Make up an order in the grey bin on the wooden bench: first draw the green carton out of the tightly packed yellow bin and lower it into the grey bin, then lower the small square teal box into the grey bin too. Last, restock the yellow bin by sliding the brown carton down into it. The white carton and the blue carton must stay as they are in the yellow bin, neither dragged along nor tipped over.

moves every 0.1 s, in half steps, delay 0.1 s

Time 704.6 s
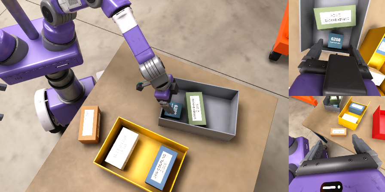C564 R390654319575565513521495402094e309599375 L525705343538592490474500403087e462624404

L401462483505538497500e465448536
L384488478505546495500
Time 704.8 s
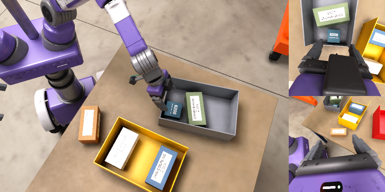C564 R390654319575565513521495402094e309599375 L516699342537592486463501407089e458618408

L380500478505550497500
L380504478505552497500
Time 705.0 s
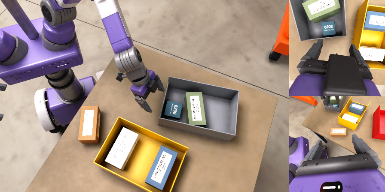C564 R390654319575565513521495402094e309599375 L503698339536591481447504416090e454613411

L380504478505550497500
L378504477505550497500
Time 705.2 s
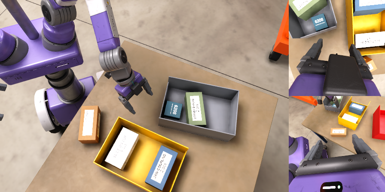C564 R390654319575565513521495402094e309599375 L490698337534591476431506428090e450609414

L378504477505550497500
L378506479505550497500
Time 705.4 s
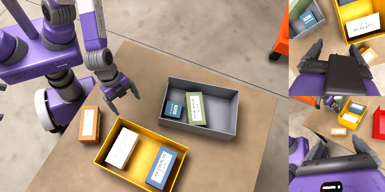C564 R390654319575565513521495402094e309599375 L476699335530591471419509443090e447607415

L378506479505550497500
L378506479504550499500
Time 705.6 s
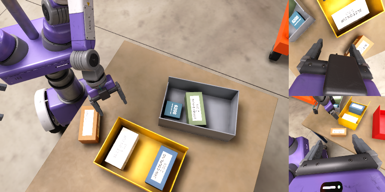C564 R390654319575565513521495402094e309599375 L462699332526591467409511459090e445605415

L382512478504548499500
L404534477505540497500e501514464
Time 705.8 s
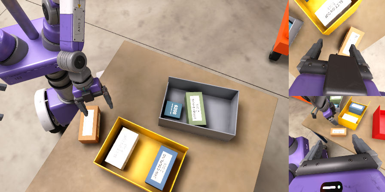C564 R389654319575565513521495402094e309599375 L449700330520591464403512478090e443605414

L431554474504530499500
L465556479502518500500
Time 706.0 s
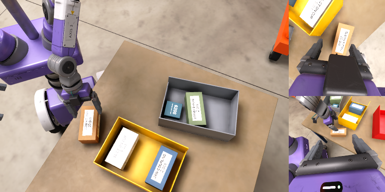C564 R389654319575565512521495402094e309599375 L439704328516592463401514492090e442606410

L488546486
L497526494
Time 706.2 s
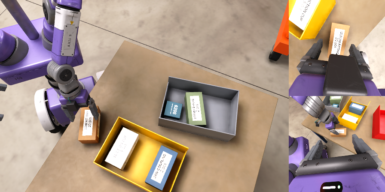C564 R390654319575565513521495402094e309599375 L436710325514592463401514497090e443609404

L500508498
hold
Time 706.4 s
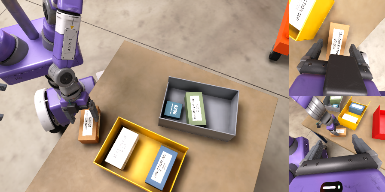C564 R389654319575565512521495402094e309599375 L436713325514592463401514497090e443610402

hold
hold
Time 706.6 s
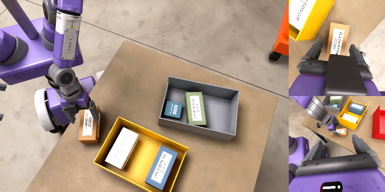C564 R390654319575565512521495402094e309599375 L436713325514592463401514497090e444610402

hold
L504516501
L508534503
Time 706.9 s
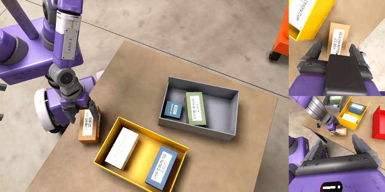C564 R390654319575565512521495402094e309599375 L436713325514592463401514497090e444610402

L504540503
L502538502
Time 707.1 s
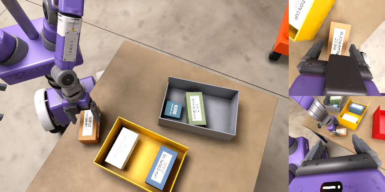C564 R389654319575565512521495402094e309599375 L437716325514592463401514497090e444611400

L500534500
L500528500
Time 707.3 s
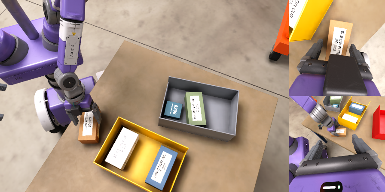C564 R390654319575565513521495402094e309599375 L437720325514592463401514497090e444613397

L500516500
hold
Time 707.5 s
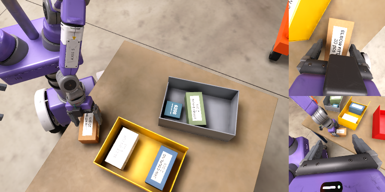C564 R390654319575565512521495402094e309599375 L437724325514592463401514497090e444614395

hold
L500498500500500500460
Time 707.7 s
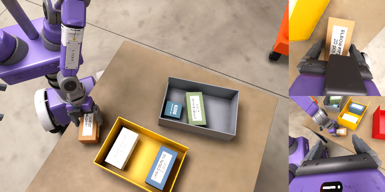C564 R390654319575565513521495402094e309599375 L437724325514592463401514497090e444615395

L500498500500500500460
L500500500500500500460
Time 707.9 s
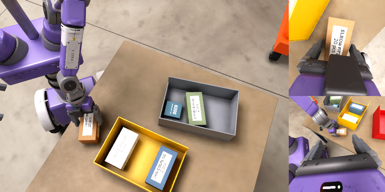C564 R390654319575565513521495402094e309599375 L437724325514592463401514497087e444615395

L500500500500500500460
L500500500500500500490
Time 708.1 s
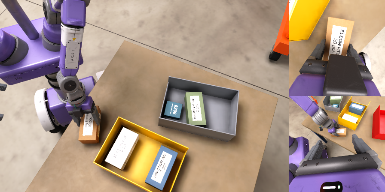C564 R390654319575565513521495402094e309599375 L437724325514592463401514497072e444615395

L500500500500500500490
L500498500500500500490
L500482500
L500462500
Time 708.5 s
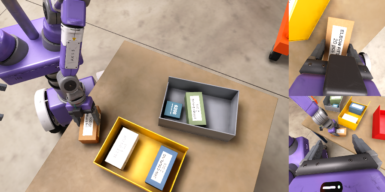C564 R390654319575565513521495402094e309599375 L437724325514592463401514497072e444615395

L500440498
L500430500
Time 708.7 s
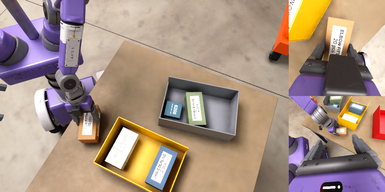C564 R390654319575565513521495402094e309599375 L437721325514592463401514497072e444613397

L500442500
L500462500
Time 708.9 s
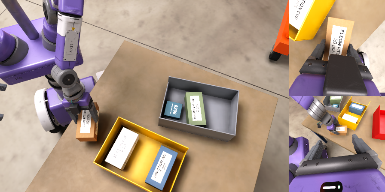C564 R390654319575565513521495402094e309599375 L437713325514592463401514497072e443610402

L500480500
hold
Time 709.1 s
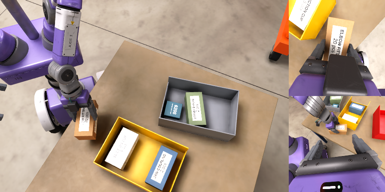C564 R390654319575565513521495402094e309599375 L437709325514592463401514497072e443608404

hold
L500498500
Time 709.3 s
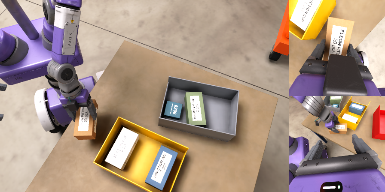C564 R390654319575565513521495402094e309599375 L437708325514592463401514497072e443608405

L500494500
L500474500
L505450497
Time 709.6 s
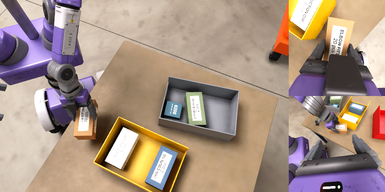C564 R390654319575565513521495402094e309599375 L437708325514592463401514497072e443608405

L522432485500506500500
L542430473500512500500
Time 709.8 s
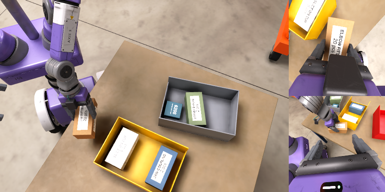C564 R390654319575565513521495402094e309599375 L438703325514592463401514497072e442607408

L564452460498516500500
L577480452498518498500
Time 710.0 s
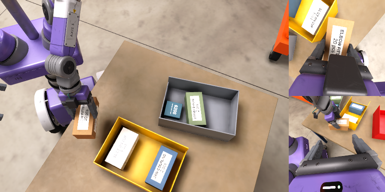C564 R389654319575565513521495402094e309599375 L442695322512592463401513502072e444606410

L582496449500520498500
L582498447498520500500e550552471
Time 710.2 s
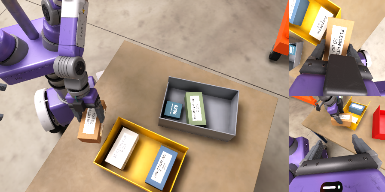C564 R390654319575565512521495402094e309599375 L450693317510592462401514508072e447609408

L584500447498520500500
L584500449498520500500
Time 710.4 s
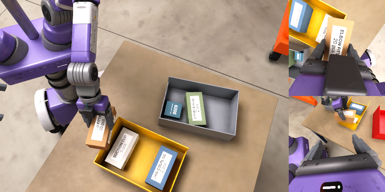C564 R390654319575565512521495402094e309599375 L459693311506592461402514516072e453615405

L582500447498520498500
L582500447498520498500
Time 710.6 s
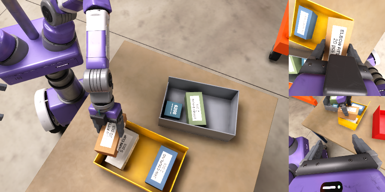C564 R390654319575565512521495402094e309599375 L469693305503592461404513524072e458622401

L575498452498518500500
L568498459498516500500
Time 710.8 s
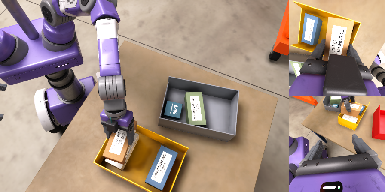C564 R390654319575565512521495402094e309599375 L477694299500592461406513532072e461630395

L557498463498514498500
L546498470498510498500
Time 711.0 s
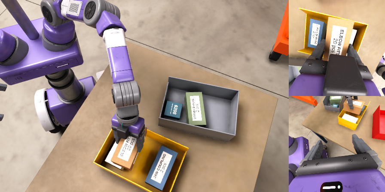C564 R390654319575565512521495402094e309599375 L485694295497592461408513538072e461639388

L531496480498506498500
hold
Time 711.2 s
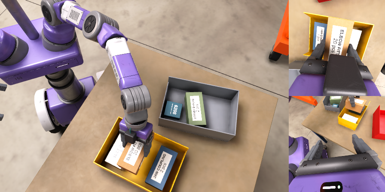C564 R390654319575565512521495402094e309599375 L490694291496592461410513542072e459646381

hold
hold
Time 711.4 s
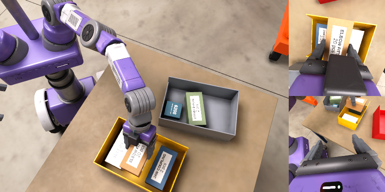C564 R390654319575565513521495402094e309599375 L492694290496592461411514543072e457649378

hold
L502522498
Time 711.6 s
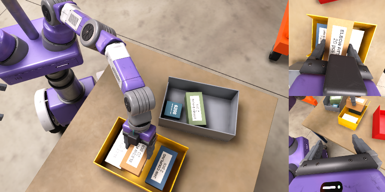C564 R390654319575565512521495402094e309599375 L492694290496592461411514543072e457649378

L503548496
L505562497
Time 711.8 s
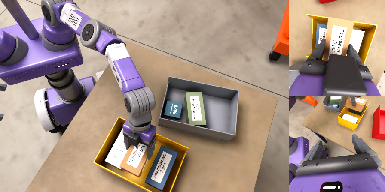C564 R390654319575565513521495402094e309599375 L492696290496592461411514543072e458650378

L504562499
L500560500
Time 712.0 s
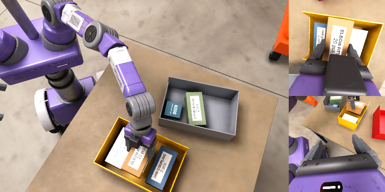C564 R390654319575565513521495402094e309599375 L492703290496592461411514543072e459652379

L500552500
L500544500
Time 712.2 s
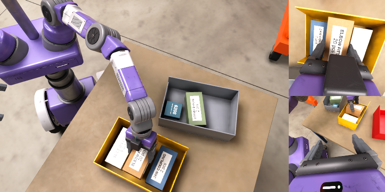C564 R390654319575565513521495402094e309599375 L493710290496592461411514543072e461654379

L500540502
L500530502
